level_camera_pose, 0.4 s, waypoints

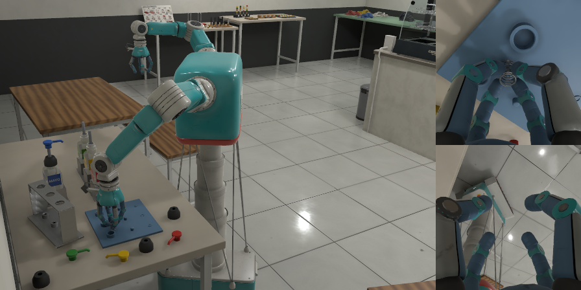R -378 528 2191, 1 100 0, 96 -1 28, 49, tips 0 -31 123, 31 0 123, 0 31 123, -31 0 123. L -325 787 1199, 0 100 -1, -52 0 85, 15, tips 0 13 124, 14 0 124, 0 -15 124, -14 0 125. Base. Camera 825, 1 39 92, 100 -2 0
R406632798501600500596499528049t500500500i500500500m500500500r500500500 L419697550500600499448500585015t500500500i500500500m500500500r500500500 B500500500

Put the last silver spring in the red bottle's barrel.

R405632798501600500596499528049m500499500r501500500 L419694550500600499448500585000t500489494i485500490m500518491r516500490
